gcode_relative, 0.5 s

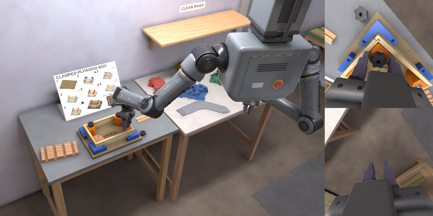R 231 -180 228, 0 0 -100, -23 -97 0, 22. L 339 531 110, 0 0 -100, -80 60 0, 47. Base. Camera -1039 721 1420, 74 -21 -64, -21 -97 8

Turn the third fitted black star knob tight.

T2 G91 G1 X0.8 Y0.4 Z0.0 A0.0 B-0.1 C31.0 S46.8
